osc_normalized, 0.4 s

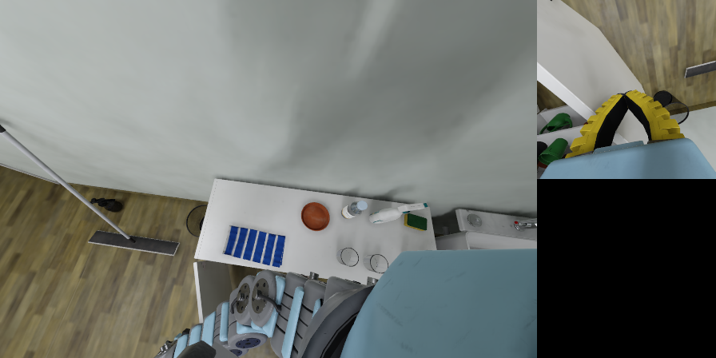R 381 404 792, 0 0 -100, 94 34 0, 0. Base. Head -62 69. Camera 246 -49 1844, 17 -32 -93, -88 -47 0

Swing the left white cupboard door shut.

[-0.152, -0.127, -0.002, 0.000, 0.000, 0.000, 1.00, 0.000, 0.000, 0.000, 0.000, 0.000]
